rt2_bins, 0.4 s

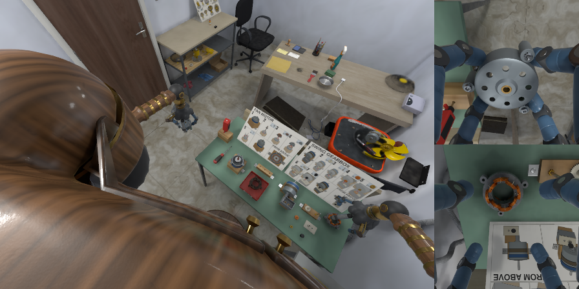R 534 -548 140, 0 1 -100, 81 58 0, 116, tips 0 -68 179, 68 0 179, 0 68 179, -67 0 179. L 544 553 247, 0 0 -100, -57 82 0, 75, tips 0 49 177, 48 -1 178, 0 -46 178, -46 5 176. Base. Camera 93 33 1138, 41 25 -88, 51 -86 0

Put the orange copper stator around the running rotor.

0 128 129 116 128 128 128 103 128 128 128 128 128 128 128 128 128 128 128 128 128 128 128 128 128 128 176 128 128 128 128 128 128 128 128 128 128 128 128 128 128 128
